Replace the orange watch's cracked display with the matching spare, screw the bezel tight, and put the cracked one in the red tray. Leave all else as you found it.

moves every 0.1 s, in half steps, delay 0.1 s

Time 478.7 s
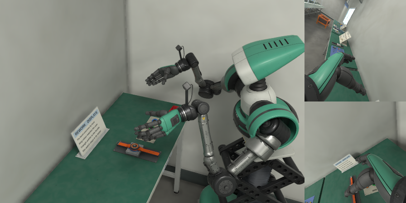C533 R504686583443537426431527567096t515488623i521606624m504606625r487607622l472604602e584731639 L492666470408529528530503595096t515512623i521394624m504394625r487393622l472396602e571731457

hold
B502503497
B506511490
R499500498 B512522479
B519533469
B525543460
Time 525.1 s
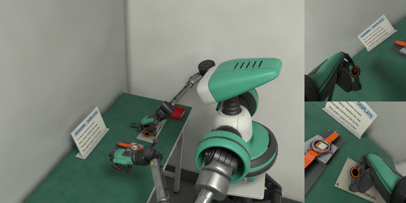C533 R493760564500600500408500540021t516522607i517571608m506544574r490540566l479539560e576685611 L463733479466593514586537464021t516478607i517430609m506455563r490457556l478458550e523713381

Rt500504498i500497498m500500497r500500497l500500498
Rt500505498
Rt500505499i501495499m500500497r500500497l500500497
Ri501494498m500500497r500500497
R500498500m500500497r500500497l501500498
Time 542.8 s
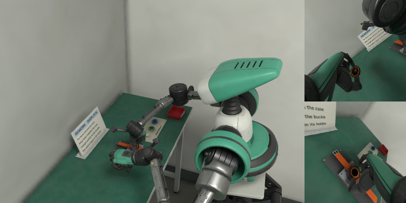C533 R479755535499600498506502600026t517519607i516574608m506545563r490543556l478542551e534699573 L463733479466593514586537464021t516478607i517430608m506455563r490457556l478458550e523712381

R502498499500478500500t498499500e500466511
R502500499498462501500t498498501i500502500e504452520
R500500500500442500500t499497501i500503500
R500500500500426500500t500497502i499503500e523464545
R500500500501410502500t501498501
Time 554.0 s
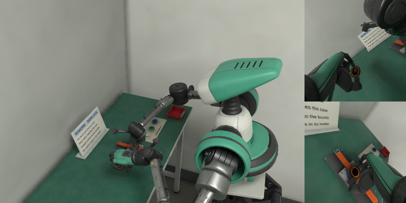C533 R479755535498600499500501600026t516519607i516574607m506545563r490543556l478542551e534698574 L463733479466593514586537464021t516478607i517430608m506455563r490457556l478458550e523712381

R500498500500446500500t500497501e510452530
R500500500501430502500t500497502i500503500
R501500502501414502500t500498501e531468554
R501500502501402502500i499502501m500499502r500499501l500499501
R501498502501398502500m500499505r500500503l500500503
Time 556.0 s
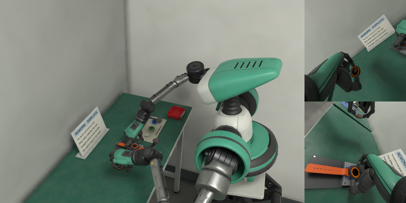C533 R478756535498600499433498426031t516515608i516579609m506544574r490540566l478539559e558683603 L463733479466593514586537464021t516478607i517430609m506455563r490457556l478458550e523712381

R501502502501500497500t501504499i501495499
hold
Rt501505500i500499500
R502500499t500504499i501496499
Rt500513496i502486495m500500498r500500498l501500498
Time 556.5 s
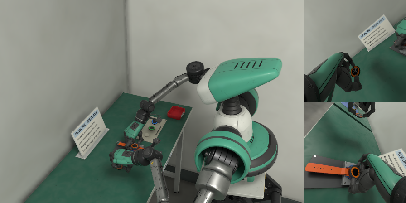C533 R478756535499600499433499426026t517519607i516576608m506544574r490540566l478539559e558683603 L463733479466593514586537464021t516478607i517430609m506455563r490457556l478458550e523712381

Rt502522493i504478490m500500497r500500497
Rt502525491i504476489m500500497r500500497l501501497
Rm500500497r500500497
Rt503526490m500500497r500500497l501500498
R500502500500502500500i505476488m500500497r500500497l500500498
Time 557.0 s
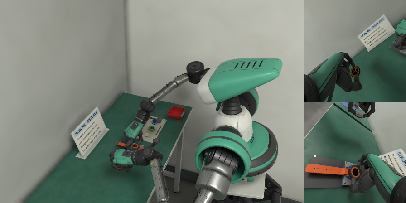C533 R479756535499600499433499426024t516520607i516574607m506544570r490540562l479540556e558683603 L463733479466593514586537464021t516478607i517430609m506455563r490457556l478458550e523712381

R500502500500512500500m500500497r500500497l500500498e497486497
R500502500500524500500
R501502497500538500500t502525489m500500497r500501497l500501498
R503502497500550500500
R504504498499558498500
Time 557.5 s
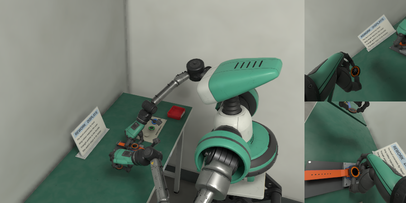C533 R478756535499600500419499441024t515520607i520574608m506544565r490541558l479541553e558679602 L463733479466593514586537464021t516478607i517430609m506455563r490457556l478458550e523712381

R504504498499564498500t504525489i501475488m500501498r499501499l500501499
R501504497500568500500
R502504499500570500500
R501504497498570501500r500502499l500500499e473516481
R499504498500570500500
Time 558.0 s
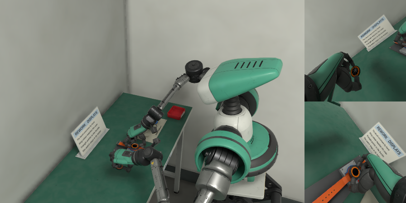C533 R479756535499600499400499495025t517520607i516575607m506545563r490542557l478542552e556681601 L463733479466593514586537464021t516478607i517430609m506455563r490457556l478458550e523712381

R499504498499568498500
R499506498499566498500e459512463
R501506497500558500500
R501506497502548499500
R499506498499536498500
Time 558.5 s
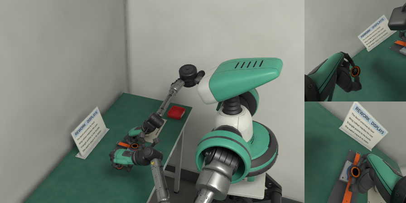C533 R479756535498600499412499548025t517520607i516575607m506545563r490543556l478542551e547683594 L463733479466593514585537464021t516478607i517430609m506455563r490457556l478458550e523712381

R500506500499530498500
R500506500499526498500
R500506500501526497500e483502481
R499506498500524500500
R499506498500524500500
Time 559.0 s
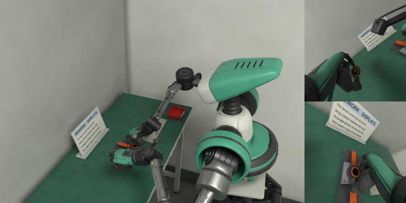C533 R479756535499600499427500569025t517520607i516575607m506545563r490543556l478542551e542685589 L463733479466593514586537464021t516478607i517430609m506455563r490457556l478458550e523712381

R500506500499524498500
R500506500499526498500
R500506500499526498500
R500506500499526498500
R500506500499524498500
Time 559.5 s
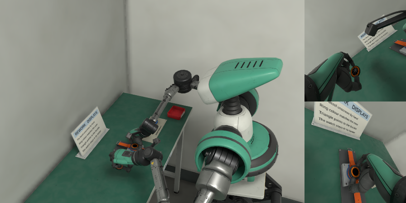C533 R479756535499600499444500583025t517520607i516575607m506545563r490543556l478542551e539687584 L463733479466593514586537464021t516478607i517430609m506455563r490457556l478458550e524712381

R500506500500524500500
R500506500500516500500
hold
hold
R500506500499502498500
R500506500499510498500
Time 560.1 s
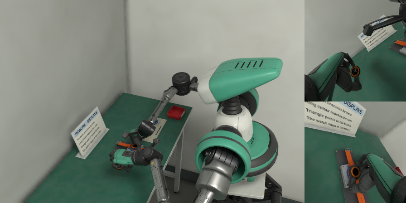C533 R479756535498600499455500589025t517520607i517575607m506545563r490543556l478542551e537689582 L463733479466593514586537464021t516478607i517430609m506455563r490457556l478458550e523712381

R502506499499518498500e490502487
R502506499499514498500
hold
hold
hold
